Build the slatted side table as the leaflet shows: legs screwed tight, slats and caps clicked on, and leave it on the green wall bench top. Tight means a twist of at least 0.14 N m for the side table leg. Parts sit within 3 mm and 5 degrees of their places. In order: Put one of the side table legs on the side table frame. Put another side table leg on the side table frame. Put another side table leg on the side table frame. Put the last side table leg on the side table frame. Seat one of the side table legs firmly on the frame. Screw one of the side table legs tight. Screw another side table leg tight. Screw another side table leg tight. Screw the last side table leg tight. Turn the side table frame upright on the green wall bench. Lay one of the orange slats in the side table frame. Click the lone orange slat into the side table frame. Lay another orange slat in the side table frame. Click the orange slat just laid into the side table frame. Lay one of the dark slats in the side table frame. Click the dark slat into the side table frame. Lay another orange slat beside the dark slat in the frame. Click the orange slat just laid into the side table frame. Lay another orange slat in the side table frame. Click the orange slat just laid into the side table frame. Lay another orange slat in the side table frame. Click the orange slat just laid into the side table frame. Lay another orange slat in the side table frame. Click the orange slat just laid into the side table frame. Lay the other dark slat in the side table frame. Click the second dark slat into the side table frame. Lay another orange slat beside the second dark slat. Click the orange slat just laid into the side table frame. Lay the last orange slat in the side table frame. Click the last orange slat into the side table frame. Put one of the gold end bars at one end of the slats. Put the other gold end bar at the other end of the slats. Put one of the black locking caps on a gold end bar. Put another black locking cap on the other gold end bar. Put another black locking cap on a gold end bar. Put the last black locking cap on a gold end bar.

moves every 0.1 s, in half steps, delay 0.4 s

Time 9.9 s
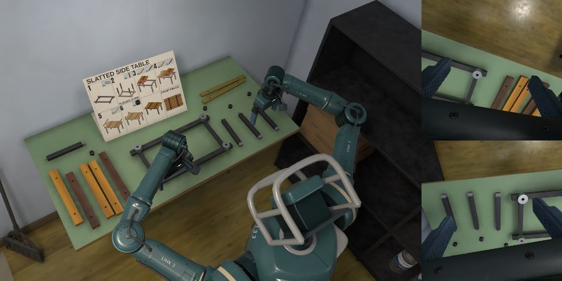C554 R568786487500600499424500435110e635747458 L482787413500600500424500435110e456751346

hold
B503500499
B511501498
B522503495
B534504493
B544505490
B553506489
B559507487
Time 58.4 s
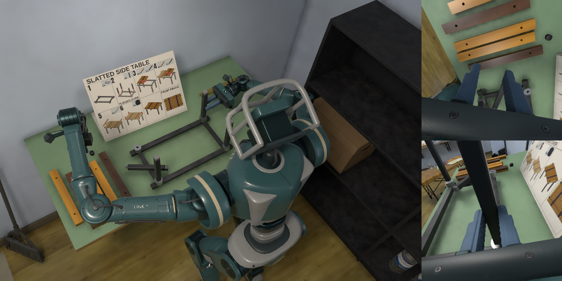C554 R510823529418521447445500584019e614795515 L401790434501600500493500600033e429759369

R493506499
R492506500
R490506499
R490506499
R492506500
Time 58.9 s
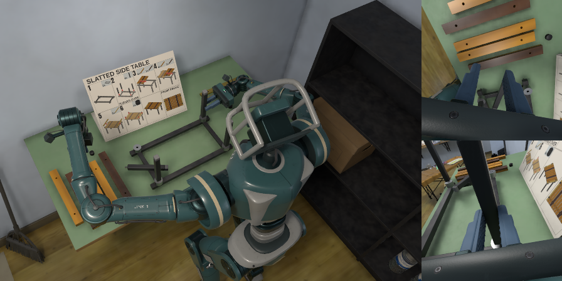C554 R510823529418521447445500584019e614795515 L401790434501600500493500600033e429759369

R496504501
hold
R497506503
R499506504
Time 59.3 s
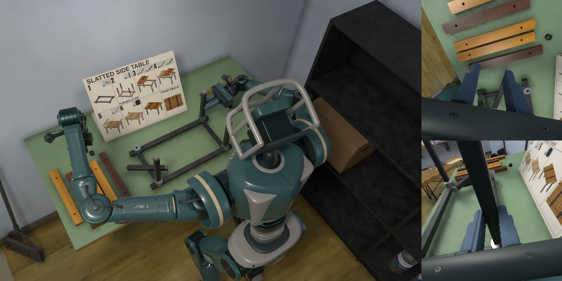C554 R509823529418521447445500584019e613795515 L401790434501600500493500600033e429759369

R499504507
R500506508
R502506510
R503504511
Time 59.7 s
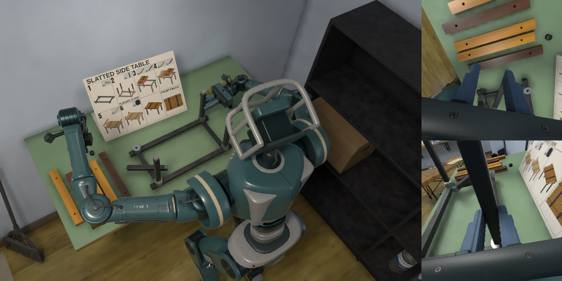C554 R509823529418521446445500584019e612795515 L401790434501600500493500600033e429759369

R507504513
R509506514
hold
R509506511
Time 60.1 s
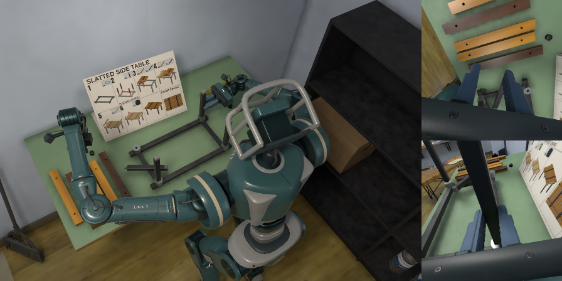C554 R509823530419521446445500583019e611795515 L401790434501600500493500600033e429759369

R510506510
R510506507
R510506507
R510506504
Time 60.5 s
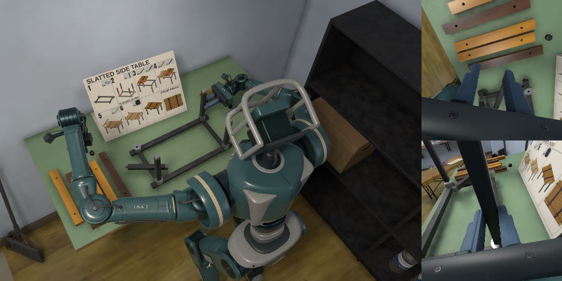C554 R509823531418521446445500583019e611795515 L401790434501600500493500600033e429759369

hold
R510506501
hold
R507506498
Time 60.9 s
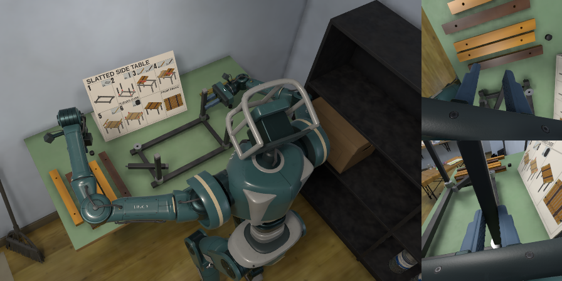C554 R510823531418520446445500584019e612795515 L401790434501600500493500600033e429759369

hold
R506508497
R507508496
R507506493
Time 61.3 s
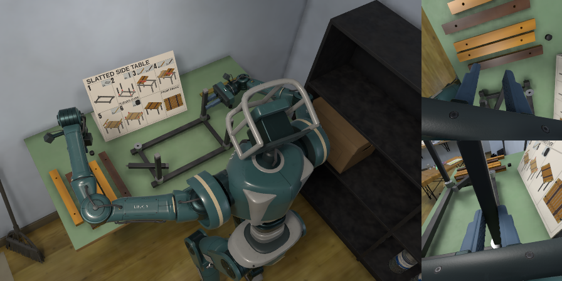C554 R511823531418521447446500584019e613795515 L401790434501600500493500600033e429759369

R506506491
R503506491
hold
R498506490
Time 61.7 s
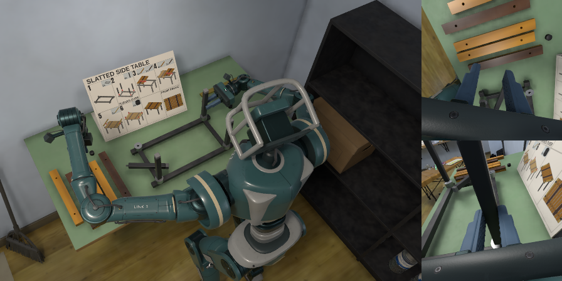C554 R511823531418521447446500584019e614795515 L401790434501600500493500600033e429759369

R498506490
R497506489
R496506490
hold
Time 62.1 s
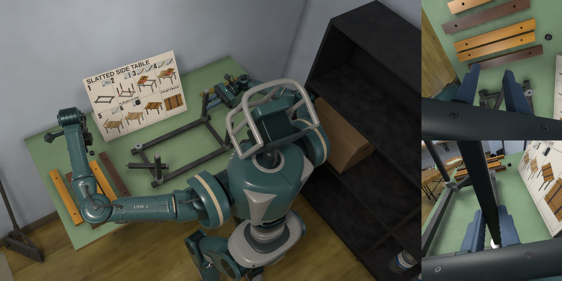C554 R511823530418521447446500584019e615795515 L401790434501600500493500600033e429759369

R496506493
R496506493
hold
R496506493
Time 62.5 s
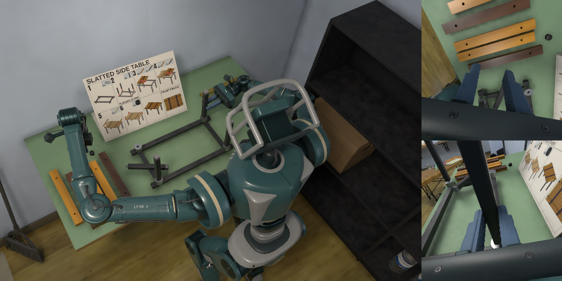C554 R511823529418521447446500584019e615795515 L401790434501600500493500600033e429759369

R494506494
R493506493
hold
hold
R496506496
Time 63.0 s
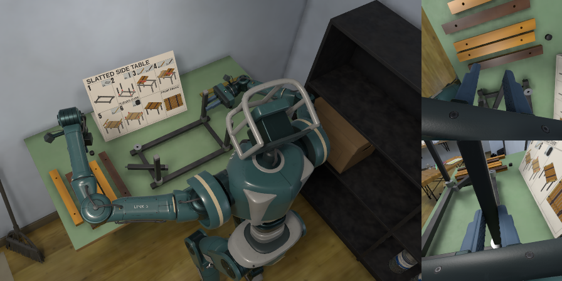C554 R511823529418521447446500584019e615795515 L401790434501600500493500600033e429759369

hold
R494504497
R491504497
hold
R494504500
hold
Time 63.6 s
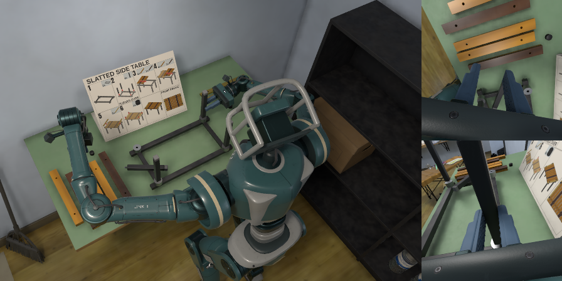C554 R510823529418521447446500584019e614795515 L401790434501600500493500600033e429759369

R497506503
R496506504
R494504506
R494504509
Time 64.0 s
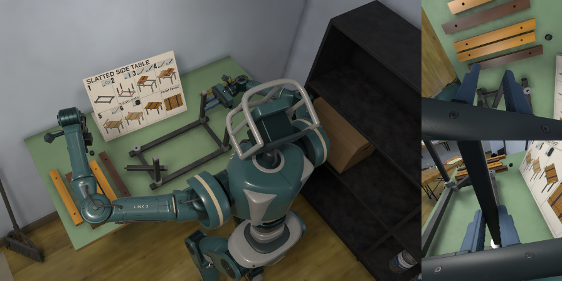C554 R509823528418521447445500584019e613795515 L401790434501600500493500600033e429759369

hold
R499506507
R500504508
hold
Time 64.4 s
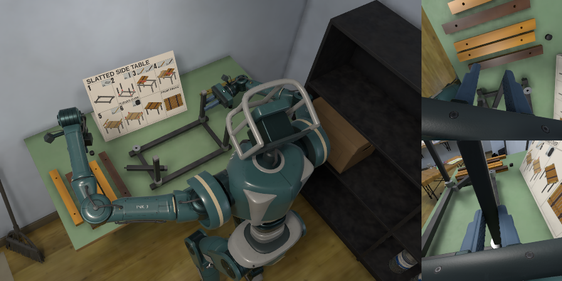C554 R509823529418521446445500583019e612795515 L401790434501600500493500600033e429759369

R500504511
R503504511
R504504513
hold
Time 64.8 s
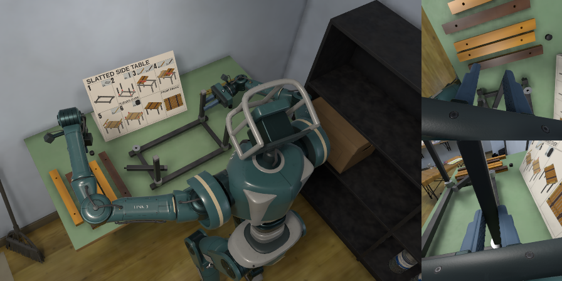C554 R508823529419521446445500583019e612795515 L401790434501600500493500600033e429759369

R506504511
R507504513
hold
R507506510
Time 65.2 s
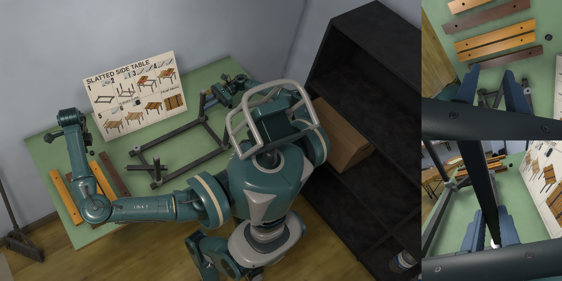C554 R508823530419521446445500583019e611795515 L401790434501600500493500600033e429759369

R507506510
hold
R507504507
R507504507
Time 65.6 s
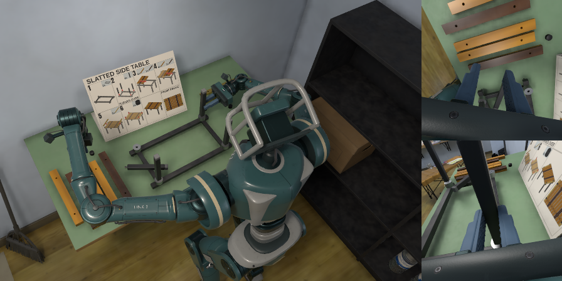C554 R509823531418521446445500583019e611795515 L401790434501600500493500600033e429759369

R510504507
hold
R509504506
hold
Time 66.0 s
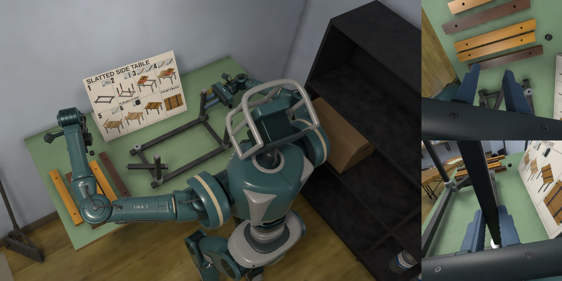C554 R509823531418521446445500584019e611795515 L401790434501600500493500600033e429759369

R509506503
R510506504
hold
R508506500
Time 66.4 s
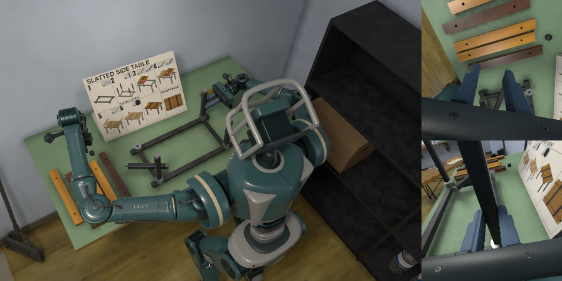C554 R510823531418521446445500584019e612795515 L401790434501600500493500600033e429759369

R508506500
hold
R507506501
R507506498
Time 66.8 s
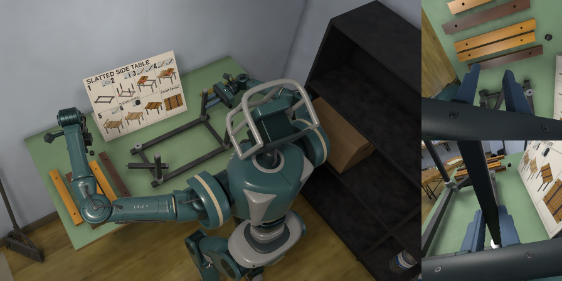C554 R510823531418521447445500584019e612795515 L401790434501600500493500600033e429759369

R507506496
hold
R506506494
hold
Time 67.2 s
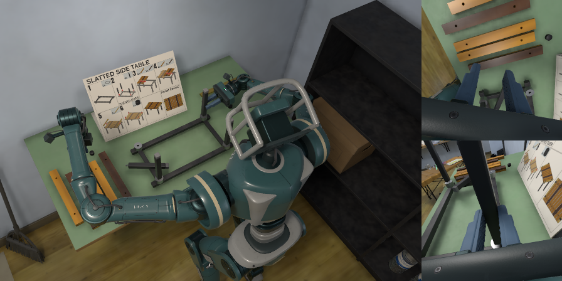C554 R511823531418521447446500584019e613795515 L401790434501600500493500600033e429759369

R501506493
hold
hold
R503494494500496497500
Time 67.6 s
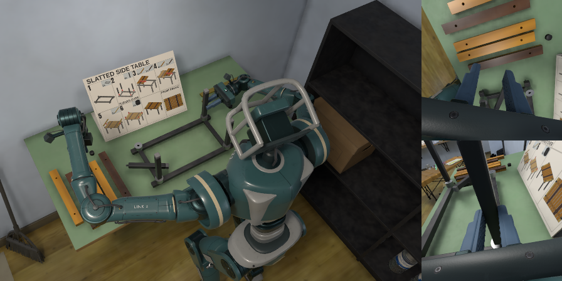C554 R512823531418521447446500584019e614795515 L401790434501600500493500600033e429759369

R504484496
R504478501
R506478506500496500500
R506484508
hold
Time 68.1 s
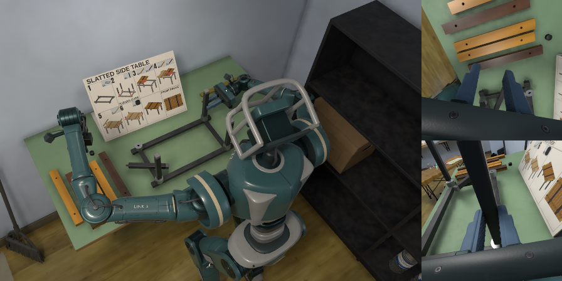C554 R512823530418521446445500583019e614795515 L401790434501600500493500600033e429759369

hold
hold
R501502499500502500500
R500504497500506500500
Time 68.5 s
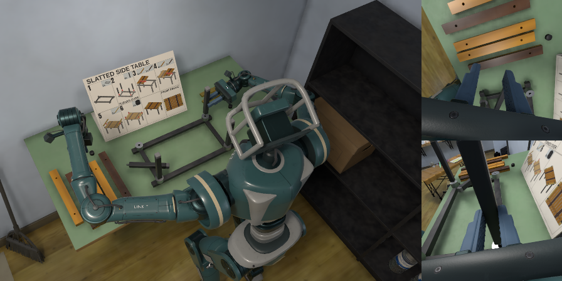C554 R513820531420522445443500582019e614793516 L401790434501600500493500600033e429759369

R500506494500508500500
R500508494500508500500
R500510497
R500512500
R500512500
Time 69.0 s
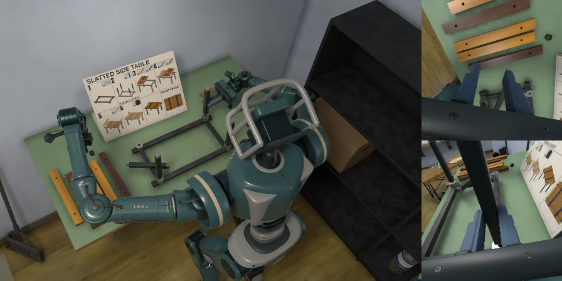C554 R513820531419522446445500583019e615793515 L401790434501600500493500600033e429759369

R500510500
R500510500
R499510499
R500500500
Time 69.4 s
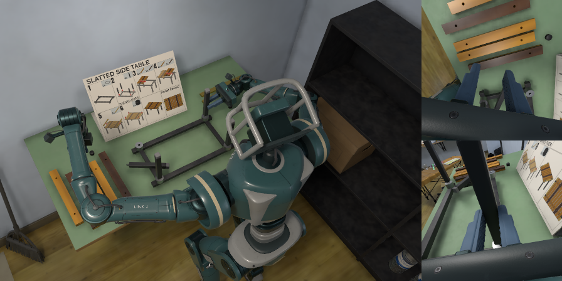C554 R513822530417522449448500585019e617794514 L401790434501600500493500600033e429759369

hold
hold
hold
hold
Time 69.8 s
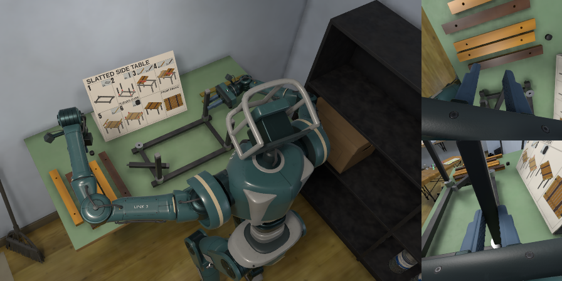C554 R513823530417522449448500585019e617795514 L401790434501600500493500600033e429759369

R499500499
R499500499500500500517
hold
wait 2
R501500501 L501500501
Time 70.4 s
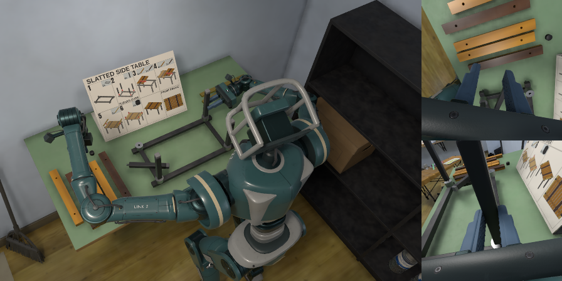C554 R513823530417522449448500585019e617795514 L401790434501600500493500600033e429759369

R516496510 L513508510500514500500
R533492521 L530518521500534503500
R544484523507498498500 L546528530499564504500
R546474516520496497500 L554532539499590504500
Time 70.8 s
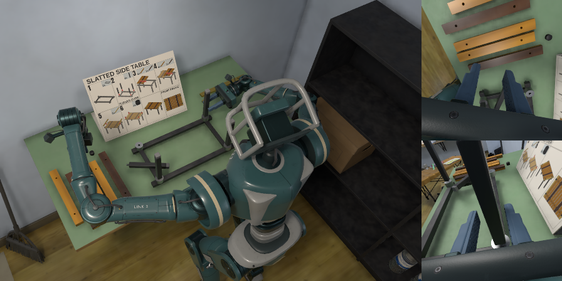C554 R513823530417522449448500585036e617795514 L401790434501600500493500600033e429759369

R550448501542488494500 L556536540497604506500
R553426482566478489500 L554534539497608506500
R550410462583468483500 L551532536496608507500
R546408450590458479500 L549532533494608506500e499500518
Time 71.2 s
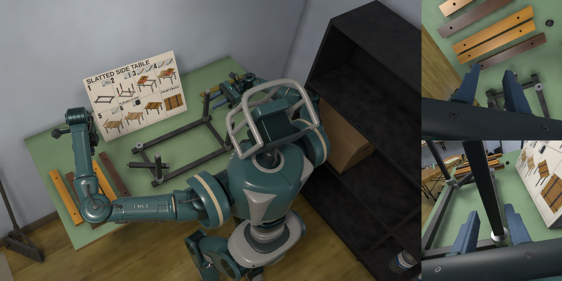C554 R518822533417523449447499585036e620793514 L406793438499600500517501599033e429760370

R540416439589448475500 L547534532492608506500
R536424432584440470500e490430510 L544534532492608506500
R530434420576434468500e465434516 L543536530489606506500
R525444408567428462500e440436522 L541538529489606506500
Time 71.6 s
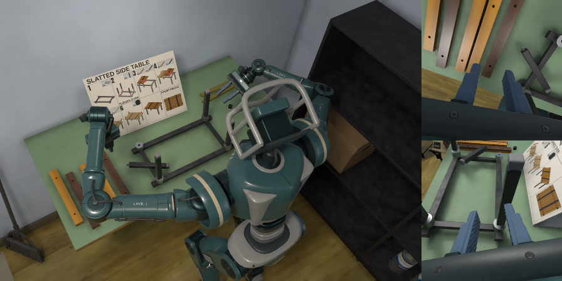C554 R529808530427550454435469570036e631780514 L418800446493600500580505559033e428762374

R517466399557428458500e418438524 L541542529486606506500
R508486397549432458500 L540546528486606506500
R503506408535444464500 L539554526483606506500
R497518428522458471500 L534560525483606506500
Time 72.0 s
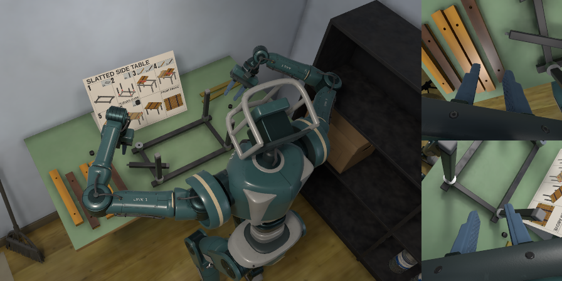C554 R536792516457586473410458512036e631765516 L427808453488599500598511485033e428763379

R496524458510474481500 L524562518483596506500
R497522480504486490500 L514562511485582504500
R500514494 L504550507490556504500
R500506497 L499534504496530501500
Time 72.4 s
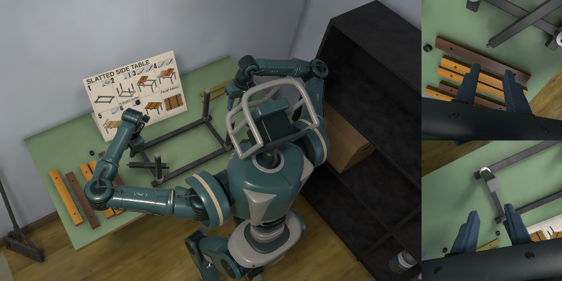C554 R539788496491599495410490458036e613754520 L435817459483599500559510420033e428765386

L497516500
L499506499500502500500
hold
hold
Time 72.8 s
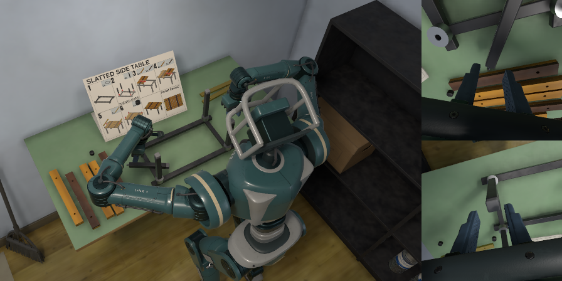C554 R538792490500600500415501447036e605753520 L439830462479598500505501400033e428769391

L496520499
L490540496500498500500
L489550495
L490544496500498500500
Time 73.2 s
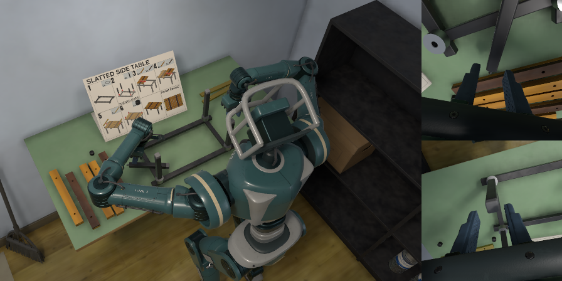C554 R538792490500600500415500447036e605753520 L439832462479598500500500400033e428770391

L493536499
L496528499
L499514501
hold
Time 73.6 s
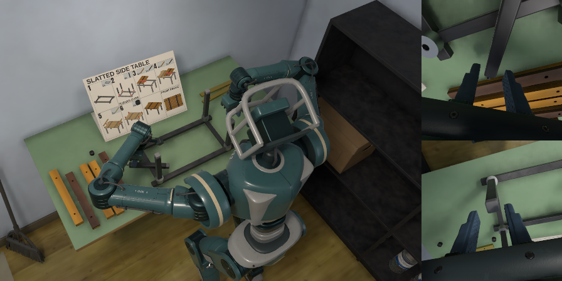C554 R538792490500600500415500447036e605753520 L437838461479598500501500400033e428773390

L500500500
hold
L500500500500500500467
hold
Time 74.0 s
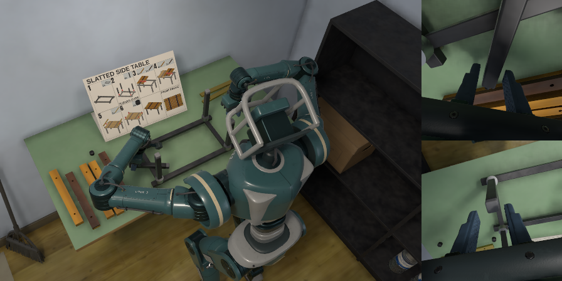C554 R538792490500600500415500447036e605753520 L436844461479598500501500400033e429775390

hold
hold
hold
hold
L500496500501500499500
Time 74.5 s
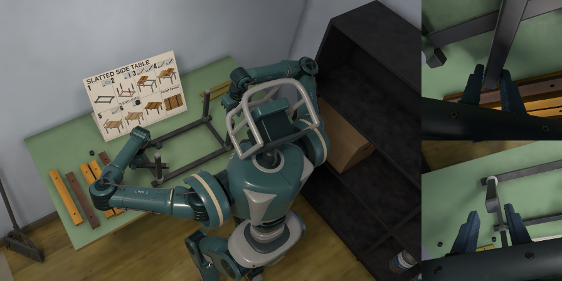C554 R538792490500600500415500447036e605753520 L436844461479598500501500400020e429775390

L501480501504498493500
L503464506510494484500
L509456517521488464500
L512458528529482447500
L512460534532478439500
L512464539530478434500e500504472
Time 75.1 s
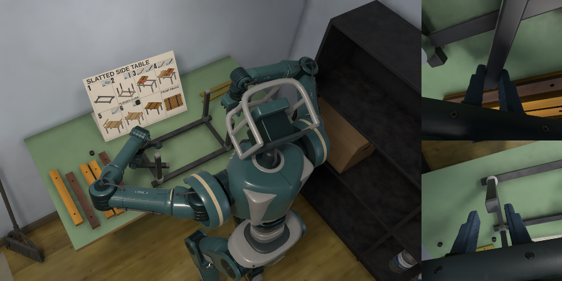C554 R538792490500600500415500447036e605753520 L436843461481598501502501400019e429774389

L512468542529480433500e501514484
L509472542526482433500e503524497
L508476544523484430500
L506480545519486429500
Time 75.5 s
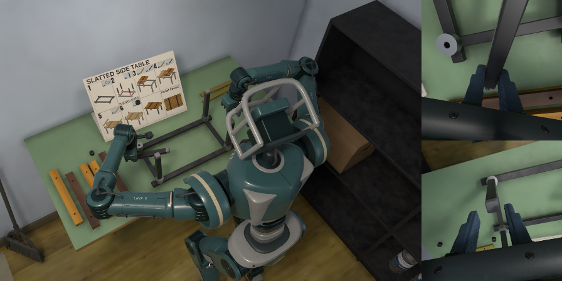C554 R538792490500600500415500447036e605753520 L438834466512598518516516403019e428774382

L505488547516488429500
L502494544516490429500
L501504537513494435500
L499512527510496443500
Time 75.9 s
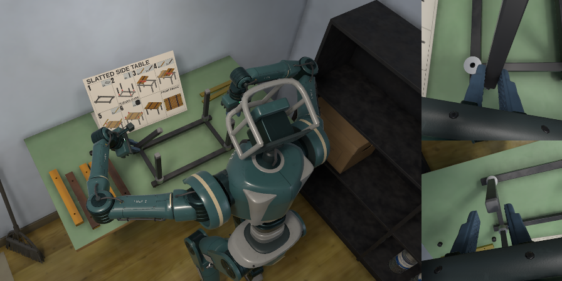C554 R538792490500600500415500447036e605753520 L440828475552576539538521410019e429778381

L500516517506498462500
L502516507504500479500
L501508501500500492500
L500504500
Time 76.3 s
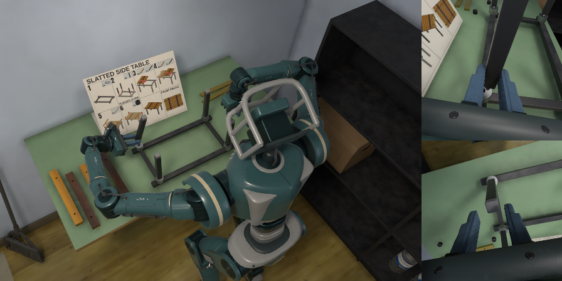C554 R538792490500600500415500447036e605753520 L440827484578538550551508415019e432790391

hold
hold
L500500500
L499504499501500501500
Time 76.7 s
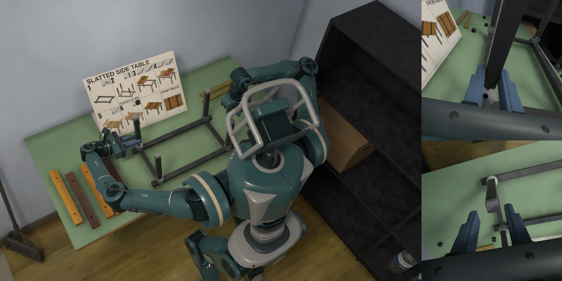C554 R538792490500600500415500447036e605753520 L440830486583520552553500415019e436797399

L496508499500498503500
L497510497
L499510499500500500500
L500512500
L501512501
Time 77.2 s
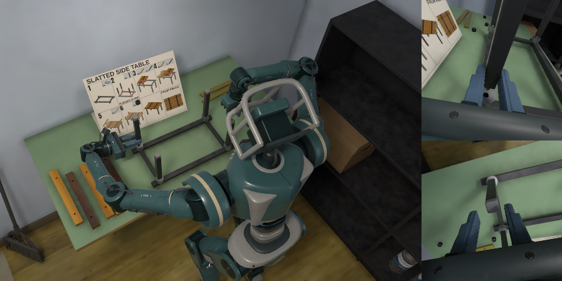C554 R538792490500600500415500447036e605753520 L440831486583521552553500415019e436797399

L500512500
L500510500
L500510500
L500510500
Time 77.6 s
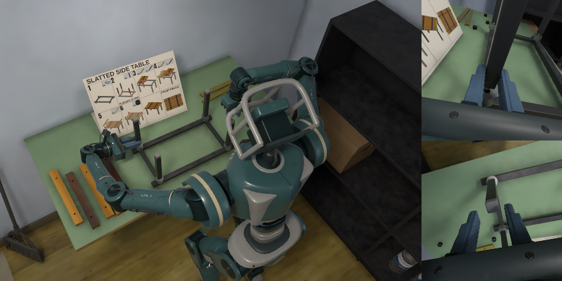C554 R538792490500600500415500447036e605753520 L440833486583521552553500415019e437798400

L500510500
L500500500
hold
hold
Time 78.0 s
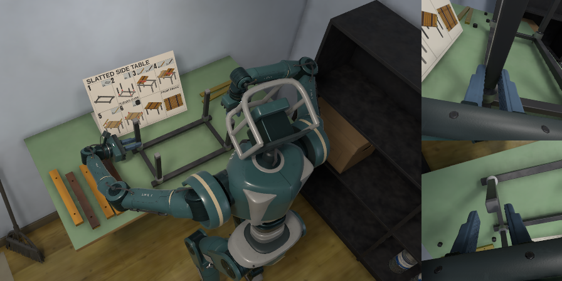C554 R538792490500600500415500447036e605753520 L440835485583521552553501415019e437798401

hold
hold
hold
L500500500500500500517
